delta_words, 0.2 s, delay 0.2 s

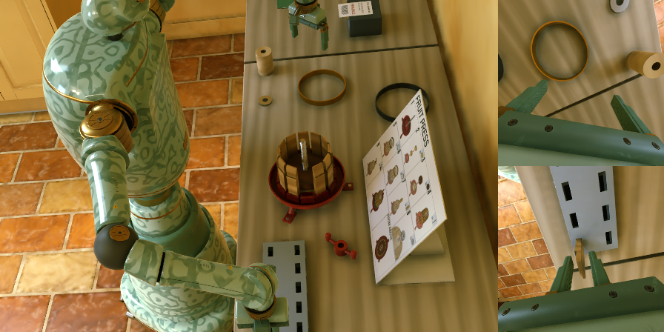R -145 1381 728, 0 100 0, 100 0 -2, 28. L 12 1337 1714, 0 100 0, -74 0 67, 110. Base. Camera 1489, -10 74 67, 99 13 0

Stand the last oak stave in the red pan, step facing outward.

R left 1 tipaway 0 close 28 L right 0 B500500500
